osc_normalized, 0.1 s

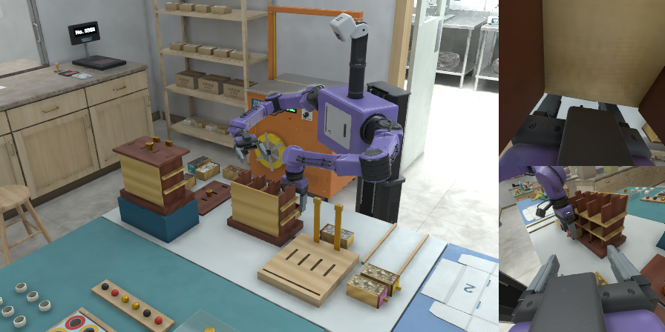R 458 -115 172, 3 96 -29, 100 -3 0, 94. L 403 155 67, 0 1 -100, 51 -86 -1, 66. Base. Camera 1122 1537 1009, -32 -84 -44, -93 38 -3

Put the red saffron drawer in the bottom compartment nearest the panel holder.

[0.000, 0.000, 0.000, 0.000, 0.000, 0.000, -1.00, -0.007, -0.001, 0.000, 0.000, 0.000, 0.000, -0.41, 0.000, 0.000, 0.000]
